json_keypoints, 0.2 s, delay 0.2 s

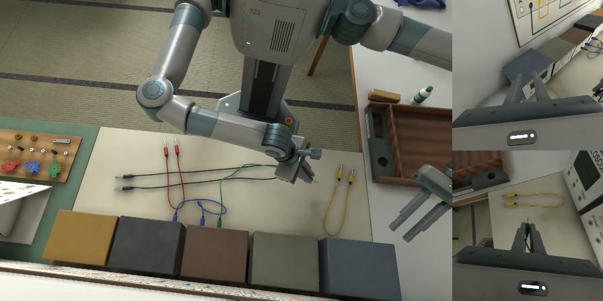R 516 251 94, -8 55 -83, 97 -15 -19, 13. L 642 471 223, 74 -35 -57, -43 -90 0, 28. Camera 865 76 925, -39 -12 -91, -30 95 1
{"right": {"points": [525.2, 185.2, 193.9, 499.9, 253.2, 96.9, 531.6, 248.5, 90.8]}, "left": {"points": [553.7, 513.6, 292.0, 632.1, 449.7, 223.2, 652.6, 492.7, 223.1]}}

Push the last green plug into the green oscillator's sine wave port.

{"right": {"points": [523.0, 176.6, 215.4, 542.8, 217.7, 104.0, 558.3, 205.0, 103.9]}, "left": {"points": [553.7, 513.5, 292.2, 632.1, 449.6, 223.4, 652.6, 492.5, 223.3]}}
